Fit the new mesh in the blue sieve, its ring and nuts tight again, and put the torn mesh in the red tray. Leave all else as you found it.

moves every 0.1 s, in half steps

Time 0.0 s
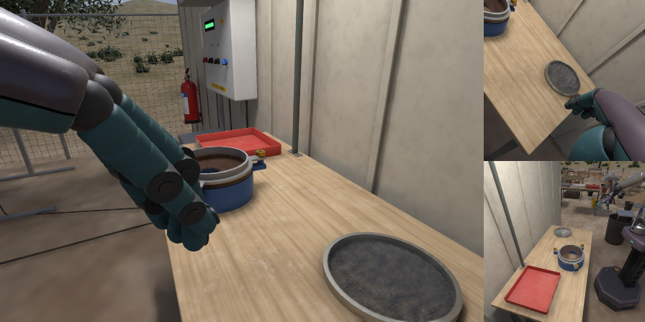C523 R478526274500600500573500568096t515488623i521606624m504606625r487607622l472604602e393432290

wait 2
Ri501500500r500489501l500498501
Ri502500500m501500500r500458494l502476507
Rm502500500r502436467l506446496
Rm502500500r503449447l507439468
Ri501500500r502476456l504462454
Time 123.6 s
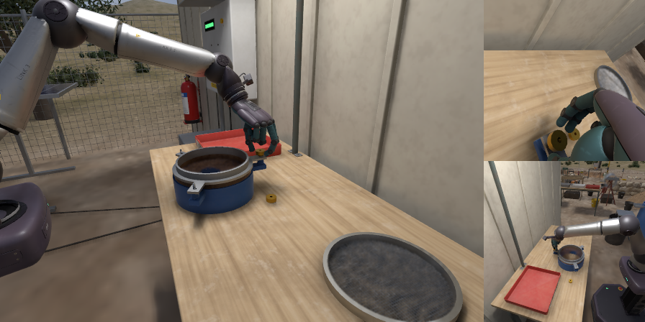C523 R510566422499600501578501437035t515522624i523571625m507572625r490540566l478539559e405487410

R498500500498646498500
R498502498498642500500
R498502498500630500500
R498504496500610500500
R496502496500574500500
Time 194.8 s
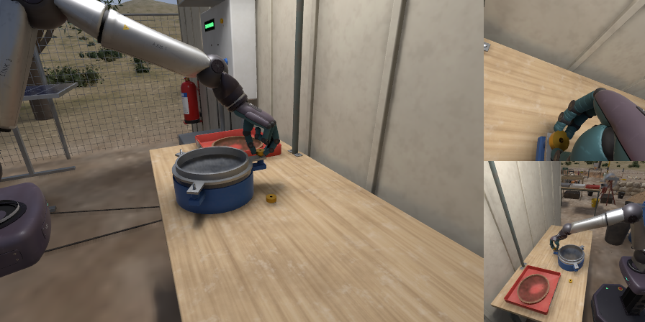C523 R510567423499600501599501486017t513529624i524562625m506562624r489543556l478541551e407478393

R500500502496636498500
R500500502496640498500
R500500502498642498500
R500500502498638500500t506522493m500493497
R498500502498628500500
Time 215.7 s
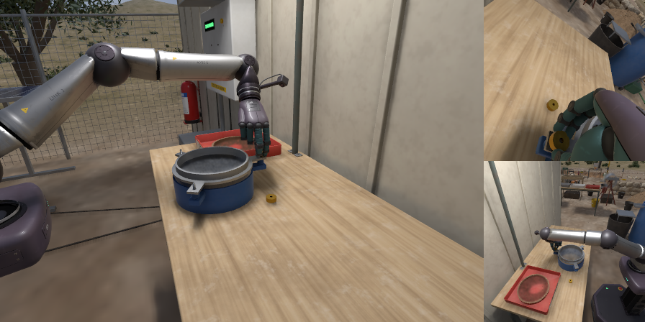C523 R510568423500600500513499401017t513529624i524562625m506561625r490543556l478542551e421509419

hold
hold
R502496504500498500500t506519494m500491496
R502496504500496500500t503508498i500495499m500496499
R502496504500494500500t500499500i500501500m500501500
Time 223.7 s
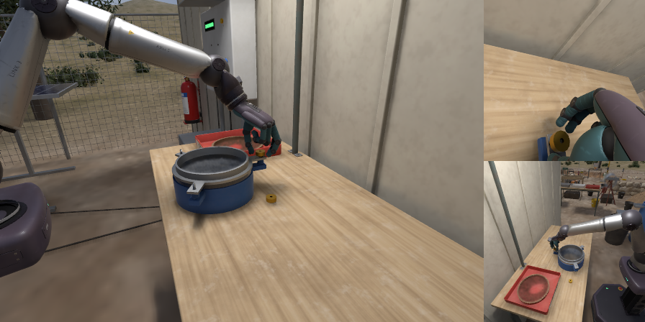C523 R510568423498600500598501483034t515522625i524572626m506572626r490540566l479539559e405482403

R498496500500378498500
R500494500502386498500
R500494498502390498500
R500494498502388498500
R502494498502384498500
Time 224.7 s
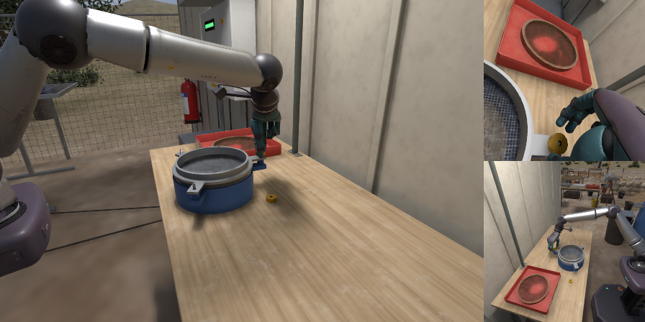C523 R511567424501600499498501600034t515522625i524572626m506572626r490540566l479539560e436495355

R498502494502380502500
R496502496502418502500
R496502496500456502500
hold
hold
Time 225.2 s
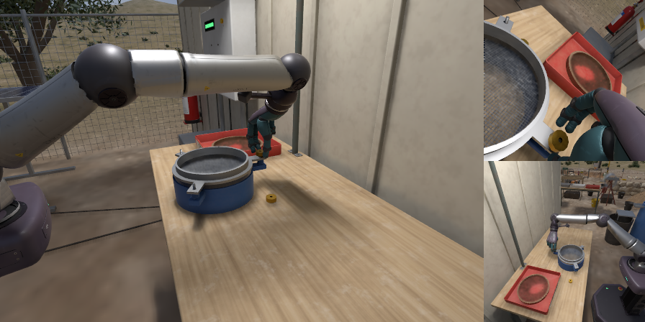C523 R511568423501600500454500589034t515522625i524572626m506572626r490540566l479539560e447511362

hold
hold
hold
Rt500506500i500493500m501494500
hold
Rt500506500i500493500m500494500
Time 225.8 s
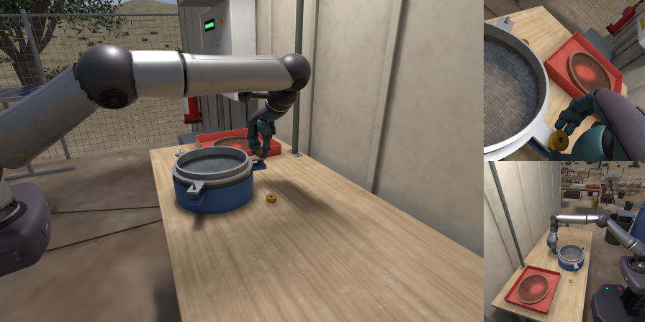C523 R511568423500600500454500589025t515526625i524566626m507567626r490540566l479539560e447512363

Rt500501500i500493500m500494500
Ri500493499m500494499
R498498500i500498499m500494499
Rt501506499i500496499m500498499
Rt501515496i499493498m499496498r500500498l500500498
Rt502522493i498488496m499493496r500500497l501500497
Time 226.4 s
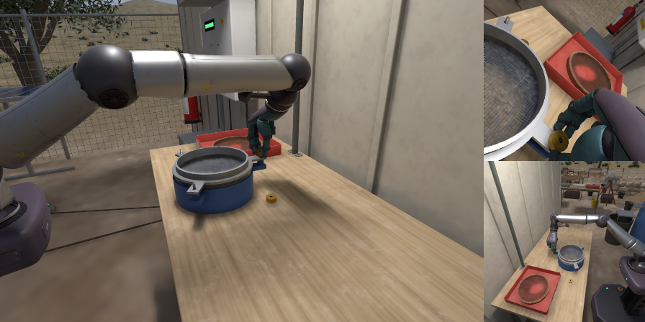C523 R511568423500600500454500589020t515527625i524562626m506562625r490540566l479539559e447512363

Rt502517495i498490497m500493497
R498498500500506500500r500500497l501501497
R498496500500534500500i498490497r500500497
R498496500500568500500l500500498
R498496500500602500500r500500497l500500498
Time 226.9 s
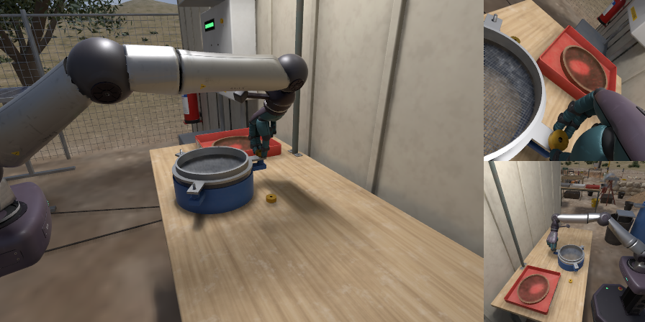C523 R511568423500600499468501595018t515528624i524562626m507561625r490540561l479540555e445507359

R496496500502622498500
R496496500502632498500t503517495i498489497r500500497l500501498
R496498500500634498500t503520494i498489496m499493497r500501498l500501498
R496498500500632498500t504522493i498488496m499492497
R496498502500630498500t504523493r499501499l500501498
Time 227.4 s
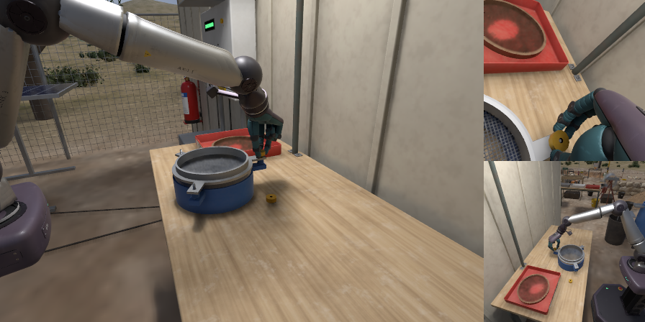C523 R511568423499600499547501588018t513528624i524561626m506561625r491540558l479541552e426484359

R496498502500622498500m499491496r499501499
R498498502500614498500t506523493
R498496502500608498500
R498496502498608498500r500501499
R498496504498612498500
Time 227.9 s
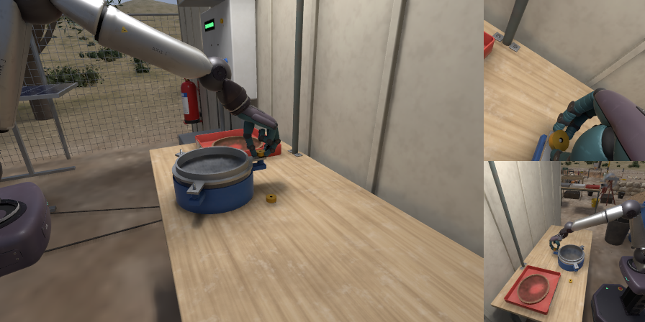C523 R511568422499600501599501516018t514529624i524561626m505561625r490542557l478542551e410477387

R498494504496618498500
R498494504496626498500
R500494504496632498500
R500494504496634498500
R500494506496626498500
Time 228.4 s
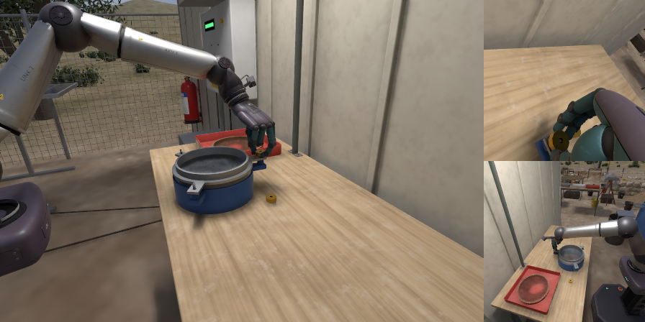C523 R510568422500600501574501433018t513528625i524561626m505561625r490542556l478542551e406491414

R500494504498614500500
R498494504498596500500
R498496502498580502500
R496496502498554502500
Rt508522493m500487495r500501500
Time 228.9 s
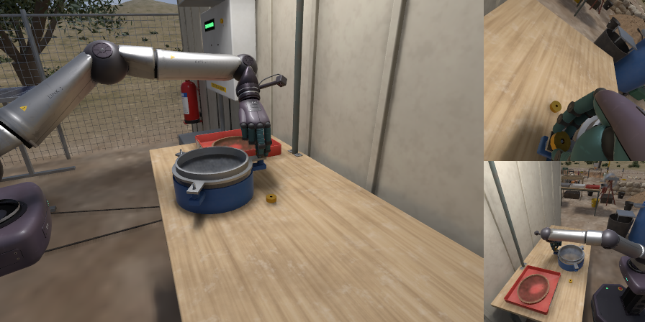C523 R511568423501600500516500401017t512529624i524560625m505564626r490542556l478542551e420509419

hold
hold
hold
R498496502500502500500t508517495i497491497m500489496
Rt503506499i499496499m500496499
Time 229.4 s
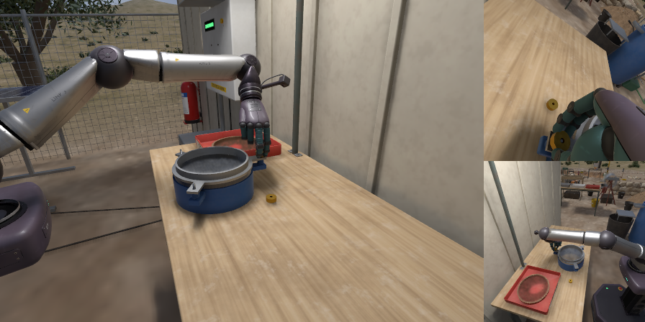C523 R511568423500600500512500401017t512530624i524560626m506564626r490543556l478542551e422510419

R498496500500504500500t500499500i500501500m500501500
R496492500500504500500t500497500i500503500m500503500
R496478500t500495499i500505499m500504499
R496462500t501491500i500512499m500508499r500498504l500499501
R498458496502492500500t502494500i499511499r500499504l500498505
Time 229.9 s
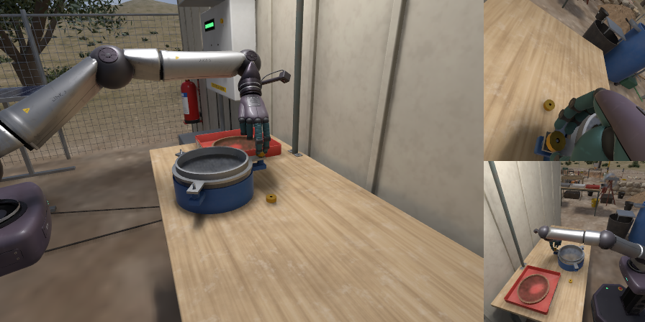C523 R510564423500600499510499400033t513523624i525570625m506571626r490542558l478541551e422510419

R501466488502478500500i499507500m500503500r500497504l500499504
R503480478500450500500i499500500r500499505l500500505
R506488466500422500500t501500500r500499505l501499504
R506494458500398500500l501499504
R506498452500384500500t501501500m500499499r500500502
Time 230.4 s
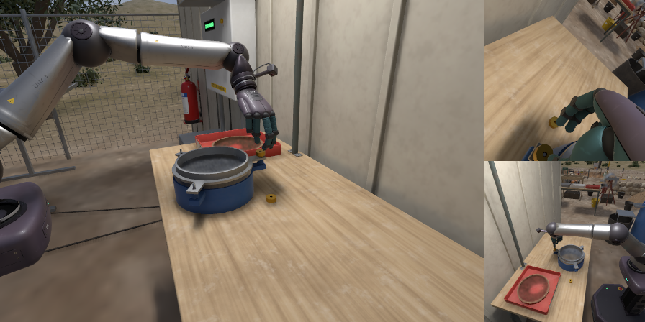C523 R512560418500600500553501415036t515521624i524572625m506573626r490540565l479539559e412497416

R507502450500376500500r500500501
R506502450500374498500r500500501
R506502450500376498500
R506502452500380498500
R508504456500388498500
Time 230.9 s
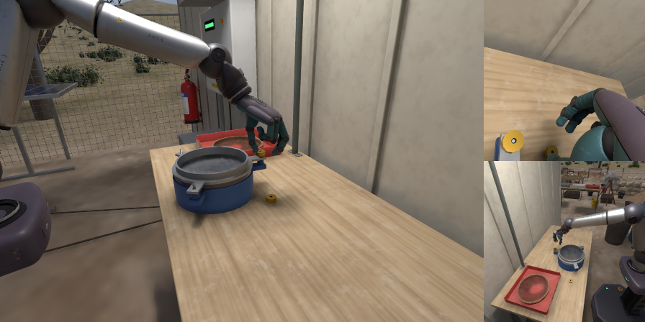C523 R513561408499600500599501486035t515522624i524572625m506572625r490540566l479539559e405478395

R508504458502396498500
R508510460502402498500
R508522460502402498500
R508540460502404498500
R508562464504414498500
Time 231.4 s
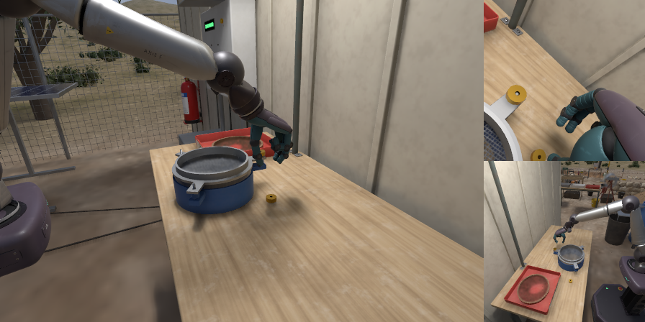C523 R515567401499600498584502554035t515522624i524572625m506572625r490540566l479539559e415476366

R505580470504430498500
R503584480504454498500
R501574490
R498550496502490500500
hold
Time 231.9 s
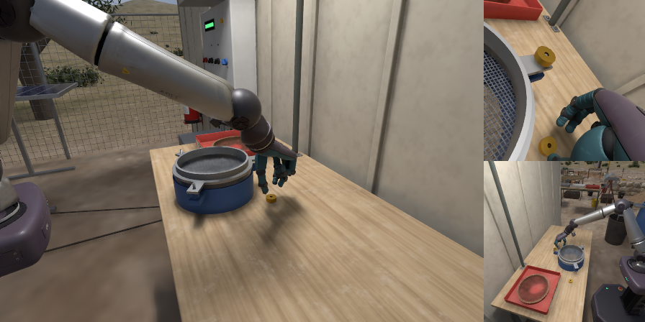C523 R516581397500600500567500574035t515522624i524572625m506572625r490540566l479539559e426485351

hold
hold
hold
R498514498
R498530498
R498538498
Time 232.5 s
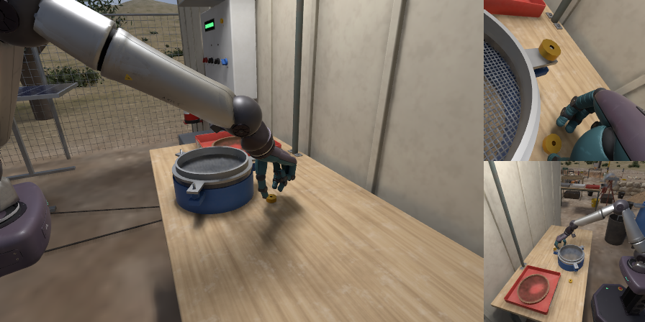C523 R516585397500600500567500574035t515522624i524572625m506572625r490540566l479539559e428487350

R498534500
R498522500
hold
hold
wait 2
Rt500504500i500496500m500496500
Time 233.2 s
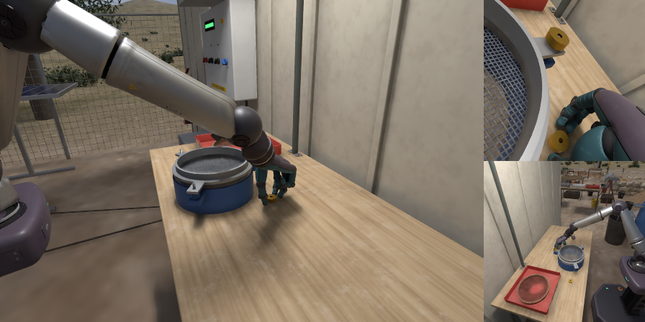C523 R516589397500600500567500574035t515522624i524572625m506572625r490540566l479539559e430489349

hold
Rt500504500i500496500m500496500
Rt500504500i500496500m500496500
Rt500504500i500496500m500496500
Rt500504500i500496500m500496500
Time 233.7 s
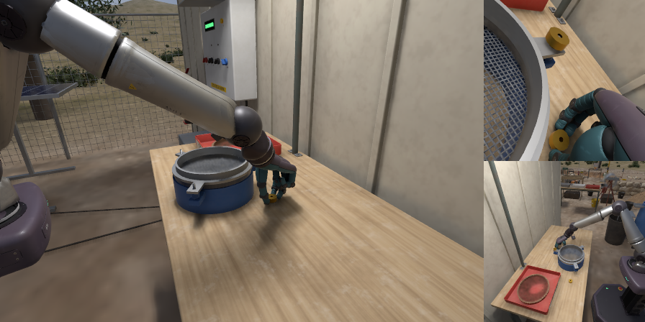C523 R516589397500600500567500574023t515528624i524566625m506566625r490540566l479539559e430489349

Rt500504500i500496500m500496500
Rt500503500i500499500m500499500
Rt501511497i499496499m500496498r500500498l500500499
Rt502519494i499493498m500493497r500500497l500500497
R498484500t502521493i498491497m500491496l501500497
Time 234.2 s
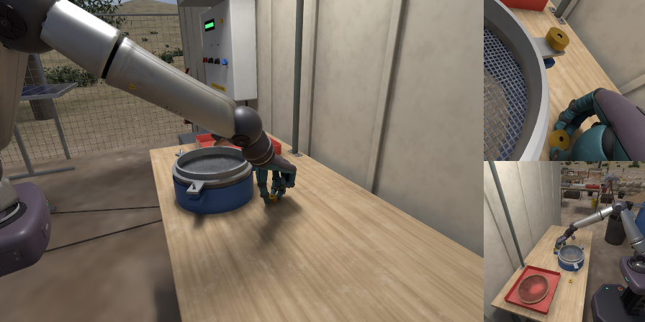C523 R516589397500600500567500574019t516531624i524564625m506564625r490540564l479539557e430489349

R498458500t501521493i498489497m500489496r500500497
R498426498r500500497l501501498
R498402498500498498500l501501498
R488396495500486500500r500500497l500500498
R473402489500466500500l500500498
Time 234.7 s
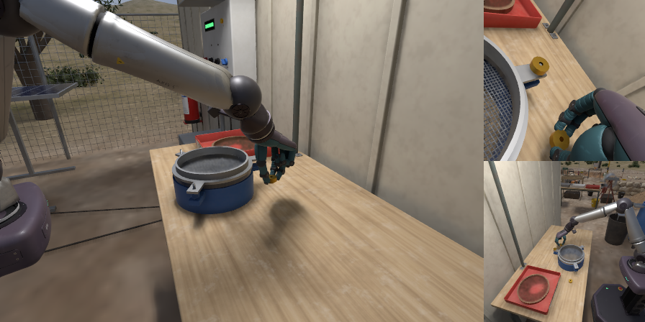C523 R515573397500600500564500577018t515531624i523564625m506564625r490540560l479540554e424484350

R449416479500436500500r500501497l500500498
R425432470500406500500
R410446463500384500500t502520493l500501498
R400460459500372500500r499501498
R398470459500366502500
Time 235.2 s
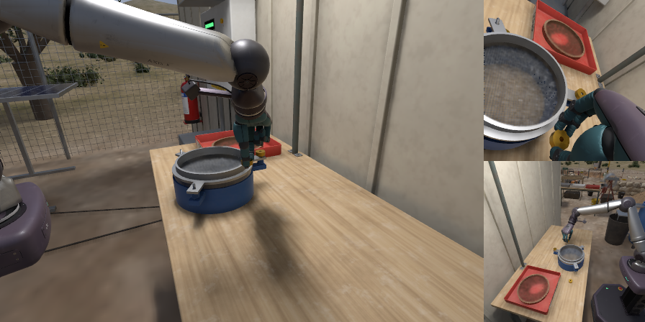C523 R501561391501600499508501600018t515531624i523564625m506564625r490541557l479541552e421484340

R396478459500366502500
R398482459500364502500r500502499l500501500
R398484459500366502500
R404486461500374504500
R414492466500388504500
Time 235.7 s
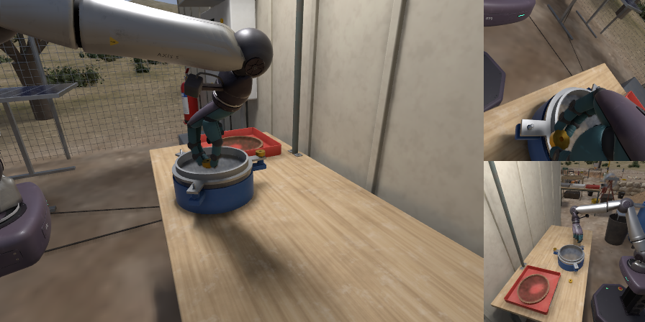C523 R479557382501600500419501558018t515531624i523564625m506564625r490543556l478542551e423486338

R435500475500416504500
R459512484500448502500
R478518493500474502500
hold
hold
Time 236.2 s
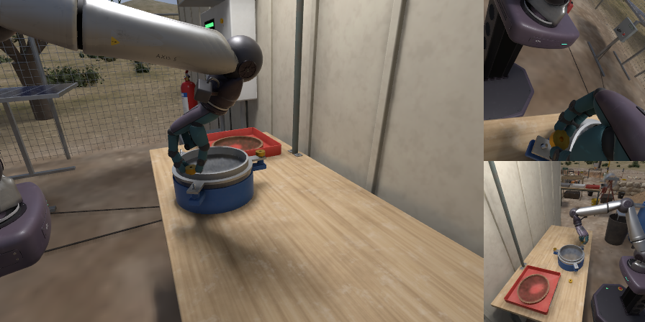C523 R472559380500600500405500530018t515531624i523564625m506564625r490543556l478542551e423486338

hold
hold
R500508496
R502516494
R502524494
R500526496
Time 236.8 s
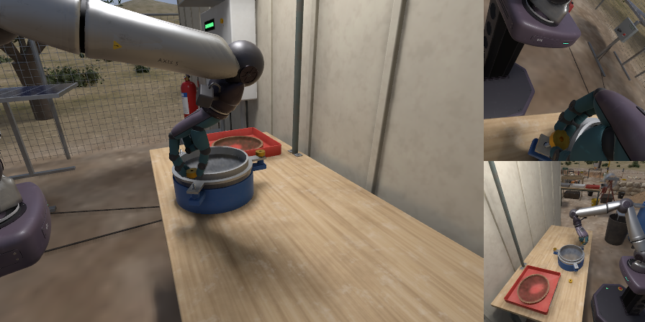C523 R472561379500600500405500530018t515531624i523564625m506564625r490543556l478542551e424487338

R498524498
R498520500
R498512500
hold
hold
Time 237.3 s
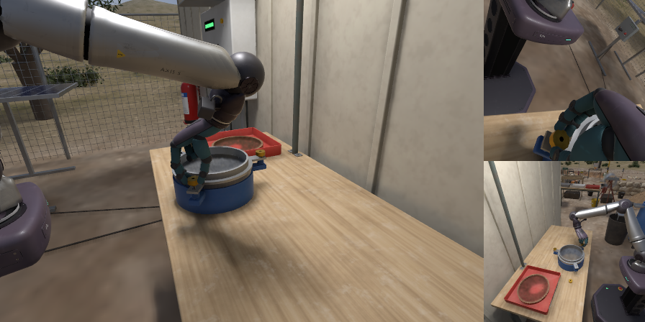C523 R472565379500600500405500530018t515531624i523564625m506564625r490543556l478542551e425488337

hold
R498506500
R498512500
R498512500
R498506500500506500500
R498502500500534500500
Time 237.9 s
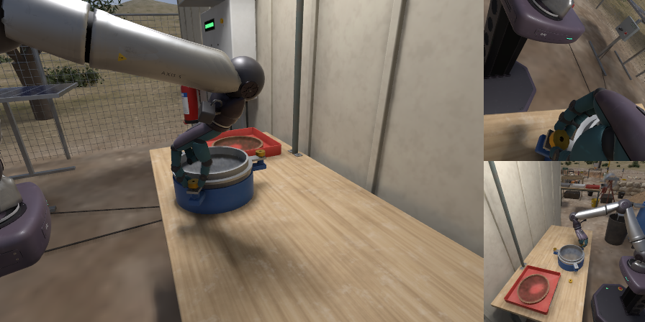C523 R472567379500600500405500531018t516531624i523564625m506564625r490543556l478542551e425489337

R498502500500570498500
R498500500500602498500
R498500500500622500500
R498500502500632500500
R498500502500636500500
